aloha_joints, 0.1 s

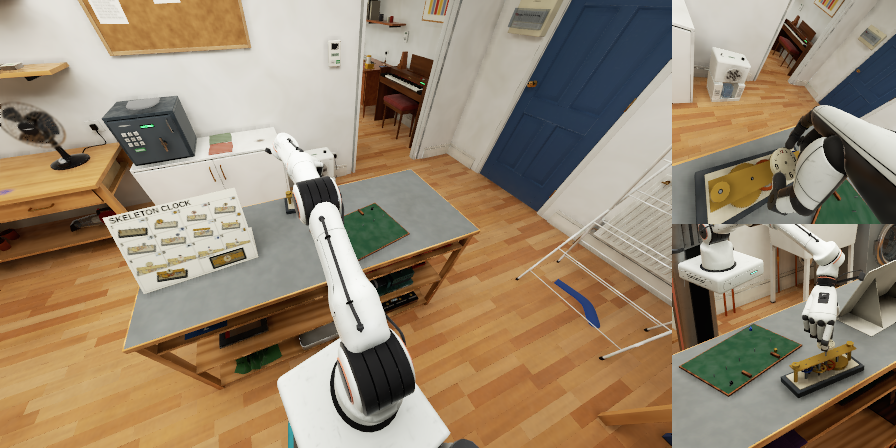R joints 10 59 45 -53 66 51, 866 -240 131, 2 0 -100, 45 -90 1, 31, tips 22 31 158, 23 102 158, 9 64 89, -14 61 79, -31 60 72. Torso joints 535. Camera 12 114 783, 60 -36 -72, -52 -86 0
[0.178, 1.036, 0.777, -0.932, 1.151, 0.884, 0.22, 0.022, 0.031, 0.158, 0.023, 0.102, 0.158, 0.009, 0.064, 0.089, -0.014, 0.061, 0.079, -0.031, 0.060, 0.072, 0.535]

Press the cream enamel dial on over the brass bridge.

[0.177, 1.038, 0.787, -0.937, 1.138, 0.907, 0.11, 0.023, 0.043, 0.154, 0.025, 0.091, 0.155, 0.009, 0.064, 0.089, -0.015, 0.061, 0.079, -0.031, 0.060, 0.072, 0.535]
